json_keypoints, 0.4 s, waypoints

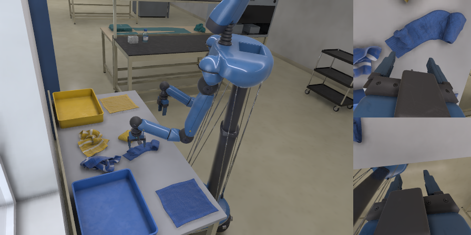R 395 -204 973, 0 0 -100, 66 -75 0, 59. L 468 201 927, 0 -21 -98, -93 -35 7, 86. Base. Camera 77 1511 2045, 10 -84 -54, -98 -18 11
{"right": {"points": [394.6, -203.5, 1093.2, 368.3, -173.7, 973.2, 420.8, -233.4, 973.2]}, "left": {"points": [467.8, 225.7, 1044.0, 418.8, 181.9, 930.5, 517.9, 219.1, 922.9]}, "base": [0.0, 0.0, 0.000]}

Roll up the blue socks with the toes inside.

{"right": {"points": [395.0, -203.7, 1093.1, 368.5, -173.8, 973.1, 421.0, -233.6, 973.1]}, "left": {"points": [375.0, 86.8, 1030.2, 337.3, 52.9, 909.2, 438.9, 82.9, 915.6]}, "base": [-0.1, 0.0, 0.000]}
